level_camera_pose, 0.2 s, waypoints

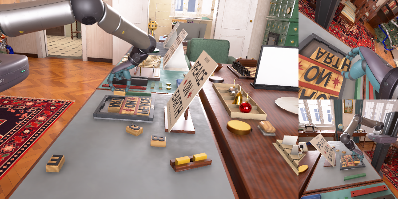R -114 360 1044, 0 100 2, -99 0 13, 47, tips 16 16 124, 24 77 125, 6 77 125, -11 43 56, -22 42 51. Base. Camera 434, 2 36 93, 100 -5 0
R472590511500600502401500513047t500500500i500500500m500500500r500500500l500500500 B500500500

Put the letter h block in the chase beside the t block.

R471591513500600502400500506032t500512498i499494500m500495499
